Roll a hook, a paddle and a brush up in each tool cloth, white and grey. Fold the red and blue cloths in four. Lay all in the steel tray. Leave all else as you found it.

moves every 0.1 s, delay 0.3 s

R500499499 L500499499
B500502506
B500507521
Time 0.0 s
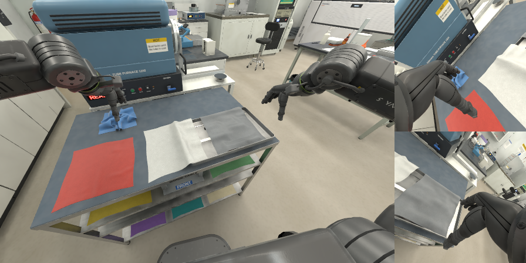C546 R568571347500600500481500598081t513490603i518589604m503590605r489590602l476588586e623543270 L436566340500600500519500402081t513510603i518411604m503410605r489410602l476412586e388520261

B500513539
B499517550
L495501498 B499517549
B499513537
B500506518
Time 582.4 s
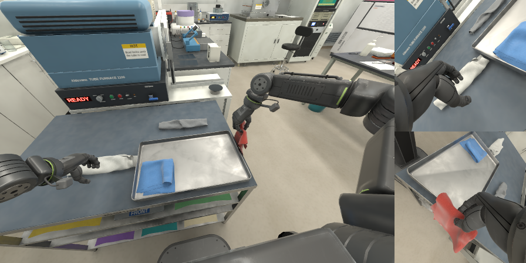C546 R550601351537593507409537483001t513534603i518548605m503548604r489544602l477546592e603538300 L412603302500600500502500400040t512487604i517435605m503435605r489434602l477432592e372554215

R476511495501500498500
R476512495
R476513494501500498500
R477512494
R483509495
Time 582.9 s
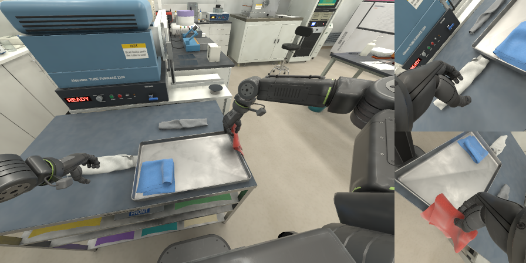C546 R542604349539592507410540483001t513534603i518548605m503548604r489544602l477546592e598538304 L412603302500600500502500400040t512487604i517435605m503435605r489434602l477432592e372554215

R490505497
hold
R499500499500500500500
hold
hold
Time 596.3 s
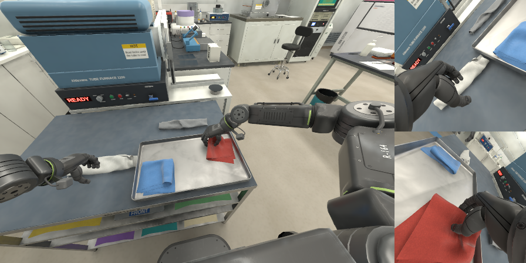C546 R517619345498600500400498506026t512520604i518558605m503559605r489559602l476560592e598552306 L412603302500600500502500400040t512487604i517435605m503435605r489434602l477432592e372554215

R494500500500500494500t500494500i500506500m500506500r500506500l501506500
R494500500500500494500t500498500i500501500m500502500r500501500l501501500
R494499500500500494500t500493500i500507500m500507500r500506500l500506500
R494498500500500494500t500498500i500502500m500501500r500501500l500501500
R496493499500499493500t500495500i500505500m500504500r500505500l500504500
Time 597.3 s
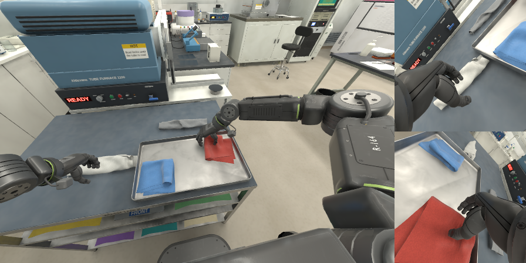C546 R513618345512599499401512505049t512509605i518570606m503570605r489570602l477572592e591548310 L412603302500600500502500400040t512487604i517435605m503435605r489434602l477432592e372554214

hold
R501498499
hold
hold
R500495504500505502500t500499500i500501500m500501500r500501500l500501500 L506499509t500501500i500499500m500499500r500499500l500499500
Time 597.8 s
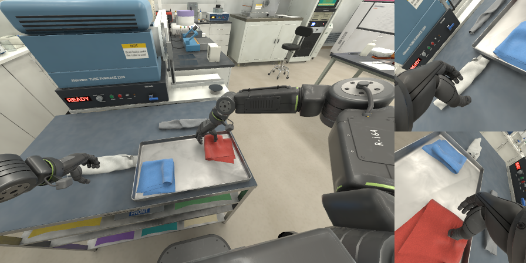C546 R513613345521598500402521502049t513509605i518570606m503570605r489570602l477573592e588542312 L412603302500600500502500400040t512487604i517435605m503435605r489434602l477432592e372554214

R500490508500510503500t500498500i500502500m500502500r500502500 L511498519t500502500i500498500m500498500r500498500l500498500
R500485511501515504500 L516498528r500498500
R500483513501517504500t500498500m500502500r500502500l500501500 L518498531500499500500t500502500i500497500m500498500r500497500l500498500
R500482512501517504500 L518498532m500498500
R500483513501518504500t500498500i500502500m500502500r500502500l500502499 L519498532t500502500i500498500m500497500r500498500l500498500
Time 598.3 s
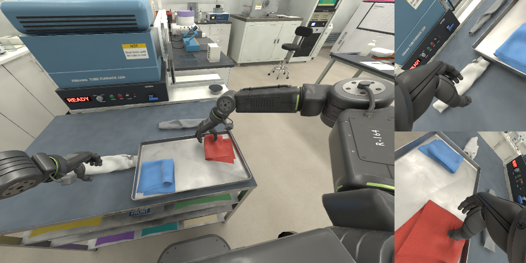C546 R513611346519598499402519508051t513507605i518571606m503571605r489572602l477574592e588542312 L414603305500600500502500400042t512488604i517434605m503433605r489433602l477431592e372553218

R500488516501519504500 L520499536501499500500t500502500i500498500r500498500
R500494520502521503500t500498500i500502500m500502500r500502500l500502499e497492500 L523501539501498500500t500503500i500498500m500498500r500498500l500498500
R500499523502522503500e493492502 L524503543i500498500m500498500r500498500
R500501524503523503500t500498500i500502500m500502500r500502500l500504499 L525504544501498500500t501502500i500498500r500498500l500498500e518491557
R500502525503524502500 L525504544501498500500t501503500i500498500m500498500r500498500l500498500e520490554
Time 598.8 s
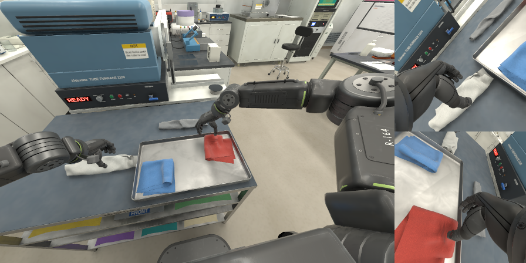C546 R512606352514599496406514531056t513505605i518574606m503574605r489574602l477573592e590540310 L421603318500600499503499400048t512491604i517430605m503430605r489430602l477428592e372549235

R500502525503524502500t500498500i500502500m500502500r500502500l499504499 L526504544501498500500i500498500m500498500r500498500e523493553
R500502524503524502500 L525503544501498500500t500503500i500497500m500497500r500497500l500498499
R500502525503524502500t500498500i500502500m500502500r500502500l500502499 L525504544501498500500
R500502524503524502500 L525504544501497500500t500503500i500497500m500497500r500497500l500498499
R500502525503524502500t500498500i500502500m500502500r500502500l500502499 L525504544
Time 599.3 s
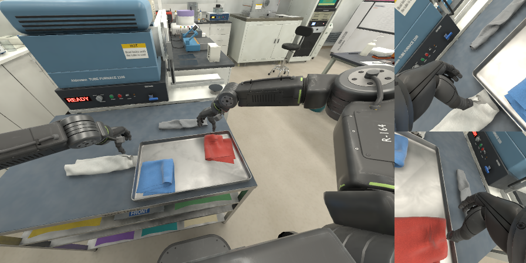C546 R512606361509599495419510558061t513503605i518576606m503576605r489577602l477577591e587536311 L430604334500600500506500400054t513494604i517427605m503427605r489427602l477425592e378545255

R500502524503524502500e486504507 L525504544501497500500t500503500i500498500m500497500r500498500l499495498
R500502524503524502500t500498500i500502500m500502500r500502500l499504498e488509507 L526504544
R500502524503524502500 L525504544500498500500t500503500i500497500m500498500r500497500l499494498
R500502525503524502500t500498500i500502500m500502500r500502500l499505498 L525504545501498500500
R500503525503524502500 L525504545501498500500t500503500i500497500m500497500r501497500l500496498e540505534
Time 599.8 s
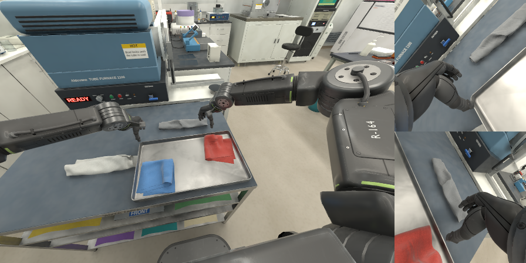C546 R512607370506600496439507579065t513501605i518578606m503579605r489579602l477577591e582535313 L438606350500600500509500400061t513497604i518424605m503424605r489423602l477425592e389546272

R500502524503523502500t500498500i500502500m501502500r501502500 L525504544501498500500l500498499e543505533
R500502524503524502500 L524504544501498501500t500502500i500498500m500497500r500497500l500497499
R499502523503522502500m500501500l500502499 L523503542501498501500i500498500r500498500
R500501517503517502500 L517502531501498500500t500501500
R500501509502510501500
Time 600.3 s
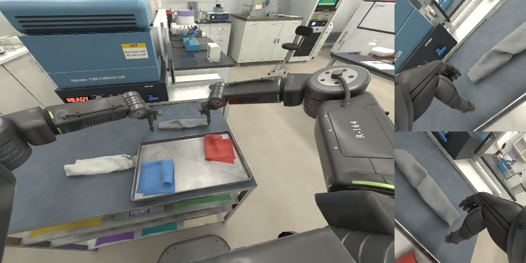C546 R512609380502600498469503595071t513498605i518582606m503581605r490582602l477581590e576538315 L449608369500600499512499401069t513502604i518420605m503420605r490420602l477421590e403547286

hold
hold
hold
R500499499
hold
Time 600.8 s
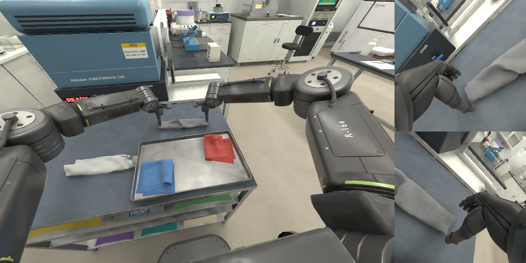C546 R511609386500600500486500599072t513497605i518582606m503582605r490582602l477581589e571539317 L454609378500600500514500401072t513503604i518418605m503419605r490418602l477417589e414549293

hold
R499499499
L499499499
R499499499
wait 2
R499507499t500501500i499499500m500499500r500499500l500501500 L500507499t500499500i500501500m500501500r500501500l500501500
R499515499t500504501r500498500l499500500 L500515500r500502500
R498522500t500502500m500498500l500499500 L501523501t500494501i500504501m500502500l500501501
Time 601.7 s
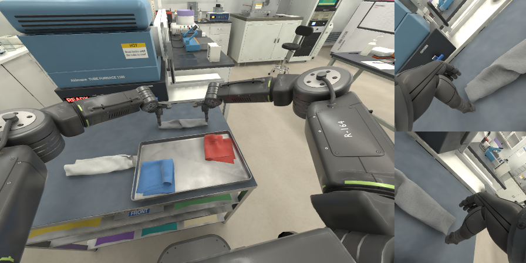C546 R511609386500600500487500599072t513497605i518582606m503582605r490582602l477581589e571539317 L454609378500600500514500401072t513503604i518418605m503419605r490418602l477417589e415549293

R498524501t500502500m500499500r500498500e491513504 L501525502t500498500i500502500l500501501
R498521500t500505500i500498500m500499500 L501522501t500495500i500503500r500501500
R499517500t500501500i500497500m500498500 L500517500t500500499i500501500m500502501r500501500l500499499
R500513498t500502500i500499500 L500513499t500501500m500501500r500501500l500501501
R500511499t500499500r499498500l500499501 L500511498t500501500m500502500r500502500
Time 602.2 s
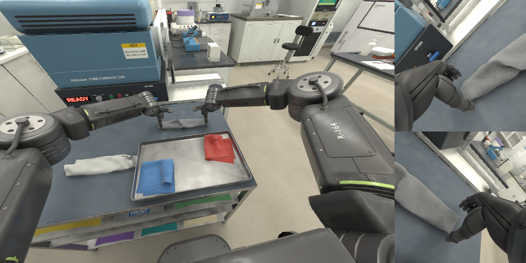C546 R511615386500600500487500599068t513500605i517581606m503580605r490580602l477580589e569542318 L454616379500600500514500401066t513499605i518421605m503420605r490420602l477419589e416553294

R500510499t500501500 L500509499m500501500
R500510499t500505500i500497500m500498500r500499500 L500509499
Rt500511500i500495500m500497500
Rt500498500i500500499m500499500
Ri500501500m500501500 L500501498
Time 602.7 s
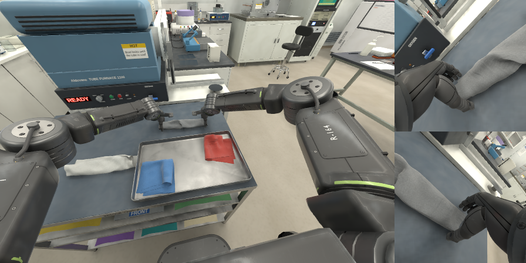C546 R511621386500600500487500599064t513502605i517579606m503579605r489578602l477580590e568545319 L454620379500600500514500401064t513499604i518422606m503422605r490422602l477420590e417556294

Rt500495499i500499500m500499500r500497500l500498501 Lt500498500i500502500m500503500r500502500l500503501
Rm500498500 Lt500497500i500501500m500501500
Rr500498500 L500499499t500492500i500503500m500502499r500502500
Lt500499500i500499500m500500499
Rt500503500i500499500m500497500r500497500l500498501 Lt500496500i500502500m500502500r500503500l500502501
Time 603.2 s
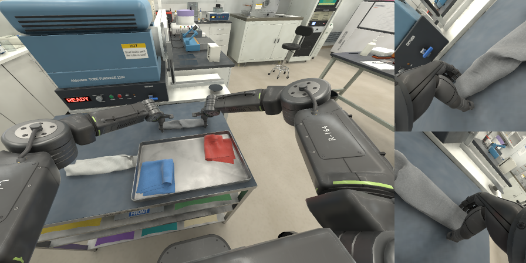C546 R511622386500600500487500599061t513503605i517577606m503577605r490577602l477578590e568547319 L454622379500600500514500401063t513498604i518423606m503423605r490423602l477421590e417557294

Rt500504500m500499500 Lt499500500i500501500m500502501r500502500
Rt500509500i500497500m500498500 Lt500499500i500503500m500503501r500502500
Rt500501500i501501500m500499500l500499500 Lt500497500i500501500m500501500r500504500l500504500
Rt500505500i500498500m500497500r500497500l500497500 Lt501492500i500503500m500502500l500504500
Rt500509500i500495500m500496500r500494500l500494500 Lt500498500i500503500m500503500l500502500
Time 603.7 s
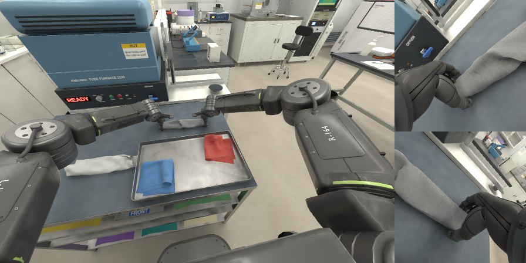C546 R511622386500600500487500599055t513506604i517574606m503574605r490573602l477575592e568547319 L454622379500600500514500401055t512493605i517425606m503426605r490426602l477425592e417557294

Rt500512499i500493500m500496499 Li500504500m500503500
Rt500511499i500493500m500495500r500495500l500495500 Lt500498500i500501500m500501500r500503500l500503500
Rt500506499m500495499r500495500l500495500 Lt500491499i500503500m500502499
Rt500501500i500497500m500495500r500494500l500494500 Lt501489499i500504500r500503500
Ri500498499r500495500 Lt500490499i500505500m500503500r500503500l499502500
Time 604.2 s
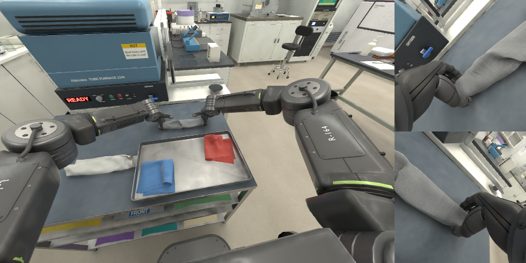C546 R511622386500600500487500599038t513518604i517568606m503569605r490567602l477569592e568547319 L454622379500600500514500401048t513490605i517429606m503430605r490430602l477428592e417557294

Rt500497500m500499500r500499500l500499500 Lt500493499i500505499m500504500r500504500l500504500
Rt500494501i500502500m500502500r500504500l500504500 Lt500497499m500504500r500505500l500504500
Rt500492501i500503501m500503501r500506500l500506500 Lt500499500i500502500m500503500r500505500l500504500
Rt500493501r500505500l500505500 Lt500501500m500502500l500503500
Ri500501500m500502500 Lt500502501
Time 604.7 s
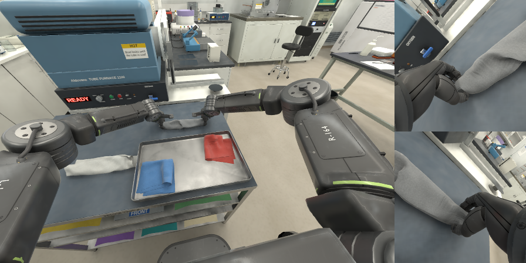C546 R511622386500600500487500599031t513520604i517564605m503564605r490561602l477563592e568547319 L454622379500600500514500401031t513477603i517435605m503434605r490435602l477434592e417557294

Rt500498500 Lm500501500r500502500l500502500
Lt500502501
Rt500502500i500498500m500497500r500498500l500498500 Lm500501500
Rt500506499m500499500r500494500l500494500 Lt500502500r499499500l500499500
Rt500502500m500498500r500498500l500499500 Lt500504500m500500501r499496500l500497500
Rt500503500i500498500r500495500l500496500 Lt500505500m500499500r500495500l500495500
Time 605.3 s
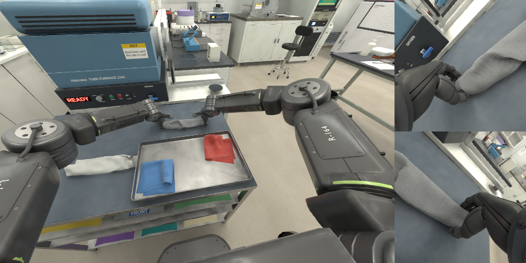C546 R511622386500600500487500599042t513512605i517567605m503567605r490567602l477569592e568547319 L454622379500600500514500401031t513480604i517435605m503436605r490441602l477439592e417557294

Rt500499500i500499500r500501500l500502500 Lt500504500r500496500
Rl500501500 Lt500503500
Rt500501500i500498500m500497500r499500500l500499500 Lt500499500i500503500m500502500r500502500l500502500
Rt500504500m500499500r500495500l500495500 Lt500496500i500502500m500501500r500505500l500505500
Rt500509499i500495499m500499500l500495500 Lt501491499i500504500m500502500
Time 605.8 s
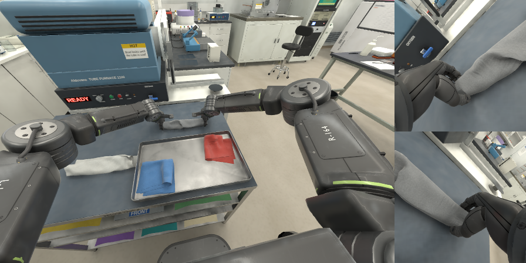C546 R511622386500600500487500599036t513516604i517564605m503565605r490562602l477564592e568547319 L454622379500600500514500401036t513484604i517435605m503436605r489436602l477434592e417557294

Rt500501500i500499500r500498500l500498500 Lt501487498i500506499m500503500r500504500l500504500
Rt500504500i500497500m500497500r500497500l500496500 Li500506499l500503500
Rt500505499i500496500m500496500r500497500 Lt500494499m500503500r500503500l500503500
Rt501507498i500495499r500496500 Lt500496499i500505499m500503499r500503500l500503500
R500500499t501508498i500494499m500496499r500496500l500497500 Lt500494498i500506499r500503500
